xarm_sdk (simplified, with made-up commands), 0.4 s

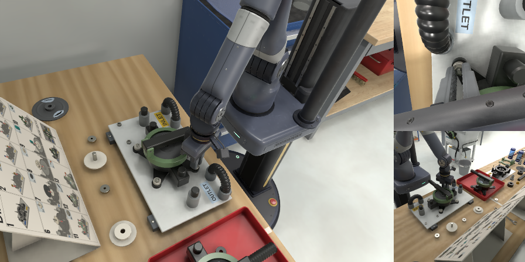R 370 143 33, 0 1 -100, 93 38 0, 12. Base. Camera 709 546 740, -42 -53 -74, -86 50 13
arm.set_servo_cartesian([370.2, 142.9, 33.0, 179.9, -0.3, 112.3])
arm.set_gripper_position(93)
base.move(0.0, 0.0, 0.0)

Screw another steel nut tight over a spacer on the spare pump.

arm.set_servo_cartesian([370.0, 142.4, 33.7, 179.9, -0.3, 106.6])
arm.set_gripper_position(2)
